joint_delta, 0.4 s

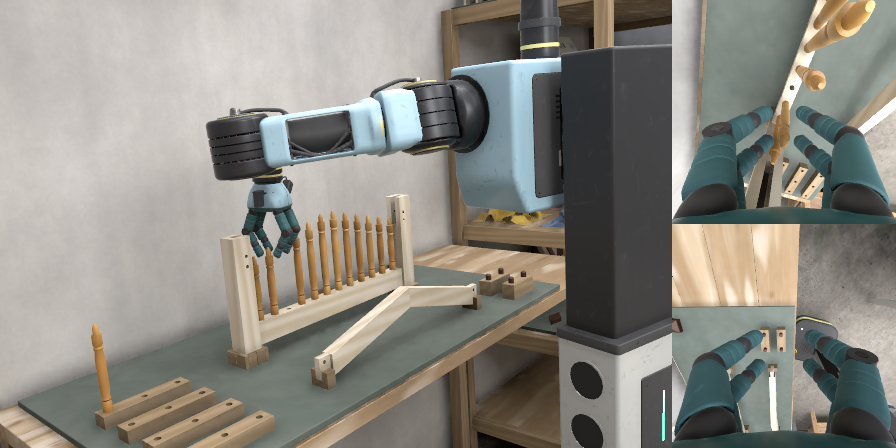R joints 88 88 -74 121 -83 102 19, 372 -370 313, 0 0 -100, -97 -26 0, 43, tips 19 -30 131, 19 30 131, -19 30 131, -19 -30 131. L joints 79 71 -80 109 -96 89 -108, 452 329 219, 4 1 -100, -82 -57 -4, 23, tips 19 20 131, 19 -19 131, -19 -20 131, -19 20 131. Torso joints 750. Base. Camera -686 858 485, 84 -50 -18, -52 -85 -8

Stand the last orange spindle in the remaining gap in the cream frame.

R500500500501500500501501t500500500i500501500m500501500r500499500 L563525558461569617483502t500501500i500498500m500499500r500501500 B500500500
